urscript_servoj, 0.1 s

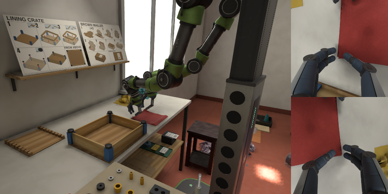R joints -16 20 59 14 -99 1, 544 -29 46, 26 28 -92, 94 14 31, 19, tips 0 -19 145, 12 17 146, -12 17 147. L joints -8 10 72 16 -101 9, 524 108 45, 33 -19 -92, -94 -13 -31, 18, tips 0 18 146, 12 -17 147, -12 -17 147. Torso joints 759. Base. Camera -310 979 553, 61 -73 -31, -76 -65 2
servoj([-0.2874, 0.3424, 1.0269, 0.2416, -1.7307, 0.0193]) # right
rq_move(217) # right
set_thumb([0.000, -0.019, 0.145]) # right
set_index([0.012, 0.017, 0.146]) # right
set_middle([-0.012, 0.017, 0.147]) # right
servoj([-0.1376, 0.1798, 1.2527, 0.2878, -1.7598, 0.1633]) # left
rq_move(218) # left
set_thumb([0.000, 0.018, 0.146]) # left
set_index([0.012, -0.017, 0.147]) # left
set_middle([-0.012, -0.017, 0.147]) # left
set_torso([0.759])
set_base([0.000, 0.000, 0.0000])

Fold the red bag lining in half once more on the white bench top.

servoj([-0.2889, 0.2957, 1.1782, 0.2362, -1.7674, 0.0311]) # right
set_index([0.012, 0.018, 0.147]) # right
servoj([-0.1386, 0.1459, 1.3814, 0.2783, -1.7923, 0.1752]) # left
set_base([0.000, 0.000, 0.0005])
